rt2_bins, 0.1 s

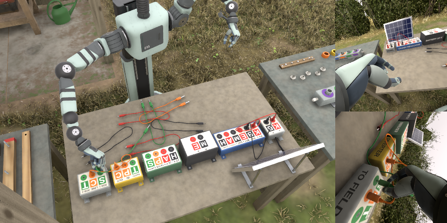R 554 -575 93, 59 -39 -71, 57 82 2, 7, tips 12 26 105, 14 54 106, 6 38 52, -8 36 47. L 346 373 252, 6 -54 -84, -99 -12 0, 14, tips 13 -20 104, 13 -58 105, 6 -37 62, -9 -34 55. Base. Camera 1144 -575 1238, -49 32 -81, 56 83 0

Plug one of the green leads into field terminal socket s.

0 128 128 130 119 134 128 210 128 128 128 128 128 128 128 128 130 128 128 130 128 128 128 128 128 128 211 128 128 128 128 128 128 128 128 128 128 128 128 128 128 128
